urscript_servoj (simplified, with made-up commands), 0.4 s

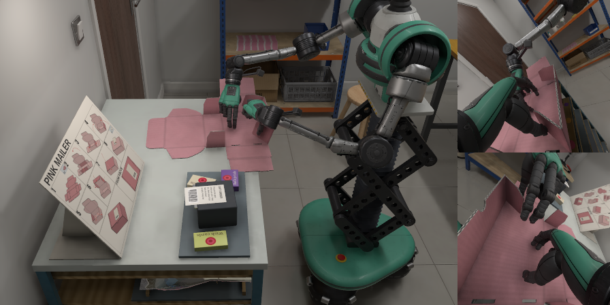R joints 52 19 -47 65 73 -70 -54, 550 -42 17, 0 0 -100, 18 98 0, 58, tips 15 12 124, 24 86 125, 6 83 125, -10 40 64, -21 39 59. L joints 20 25 -21 98 81 -61 -57, 474 41 67, 15 -45 -88, -27 84 -48, 88, tips 14 4 124, 24 -98 126, 6 -99 125, -10 -40 66, -22 -39 59. Torso joints 306. Base. Camera 575 1402 901, 0 -81 -58, -100 0 0
right: servoj([0.9063, 0.3261, -0.8240, 1.1413, 1.2761, -1.2227, -0.9405])
right: rq_move(101)
right: set_thumb([0.015, 0.012, 0.124])
right: set_index([0.024, 0.086, 0.125])
right: set_middle([0.006, 0.083, 0.125])
right: set_ring([-0.010, 0.040, 0.064])
right: set_little([-0.021, 0.039, 0.059])
left: servoj([0.3443, 0.4405, -0.3712, 1.7127, 1.4182, -1.0620, -0.9923])
left: rq_move(22)
left: set_thumb([0.014, 0.004, 0.124])
left: set_index([0.024, -0.098, 0.126])
left: set_middle([0.006, -0.099, 0.125])
left: set_ring([-0.010, -0.040, 0.066])
left: set_little([-0.022, -0.039, 0.059])
set_torso([0.306])
set_base([0.000, 0.000, 0.0000])

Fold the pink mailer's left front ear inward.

right: servoj([0.9035, 0.3142, -0.8396, 1.1038, 1.2612, -1.2167, -0.9543])
right: rq_move(90)
right: set_thumb([0.015, 0.010, 0.124])
right: set_index([0.024, 0.086, 0.126])
right: set_middle([0.006, 0.085, 0.125])
left: servoj([0.3604, 0.4106, -0.4197, 1.6810, 1.4592, -1.1140, -1.0690])
left: rq_move(26)
left: set_thumb([0.014, 0.002, 0.124])
left: set_little([-0.021, -0.039, 0.059])
